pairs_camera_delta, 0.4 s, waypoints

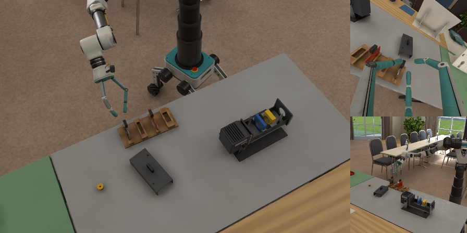R -235 -15 1345, 36 93 9, -91 37 -20, 39, tips 0 -26 199, 22 13 199, -22 13 199. Base. Camera 1291, -3 -52 -85

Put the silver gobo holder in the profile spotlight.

position x=+16 y=+28 z=+17 rotation rx=-1.5 ry=-2.3 rz=+1.5 grip=-1 thumb thumb_x=+0 thumb_y=+1 thumb_z=+0 index index_x=-1 index_y=+0 index_z=+0 middle middle_x=+1 middle_y=+0 middle_z=+0 | base forward=+0 left=-1 turn_left=+0.0
